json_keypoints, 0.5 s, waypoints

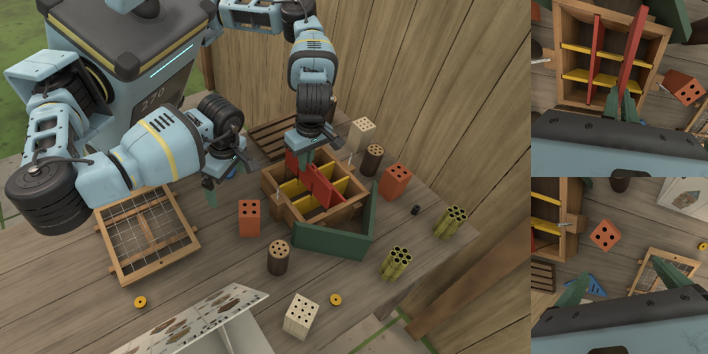R 437 -183 1000, 0 0 -100, 0 -100 0, 110. L 562 -2 964, 5 -3 -100, -51 -86 0, 7. Base. Camera 749 -591 1651, -29 56 -77, 88 48 2
{"right": {"points": [437.1, -182.6, 1119.6, 437.1, -117.6, 999.6, 437.0, -247.6, 999.6]}, "left": {"points": [556.3, 1.6, 1083.4, 555.3, -13.7, 963.6, 569.2, 9.7, 963.6]}, "base": [0.0, 0.0, 0.000]}

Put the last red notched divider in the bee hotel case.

{"right": {"points": [437.0, -182.6, 1119.9, 436.9, -117.6, 999.9, 436.9, -247.6, 999.9]}, "left": {"points": [558.6, 0.4, 1056.6, 556.8, -10.5, 936.7, 567.0, 6.8, 936.7]}, "base": [0.1, 0.0, 0.000]}
